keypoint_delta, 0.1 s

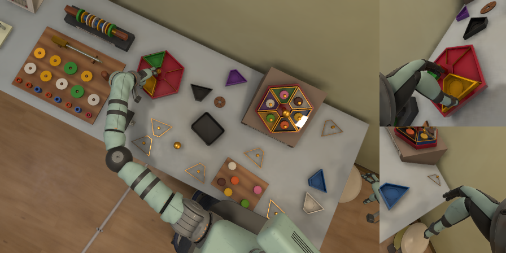R 698 1131 -61, 0 100 -1, 7 1 100, 81, tips 13 -10 103, 18 89 104, 3 90 105. L -152 1223 394, 1 100 2, -70 2 -72, 68, tips 13 1 104, 20 -80 105, 5 -80 105. Base. Camera 1279, 2 99 16, 100 -2 0

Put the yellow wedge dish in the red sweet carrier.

R500500500500500499500500499t500500500 L517460504498500489499502501t500500500i500500500m500499500 B500500500
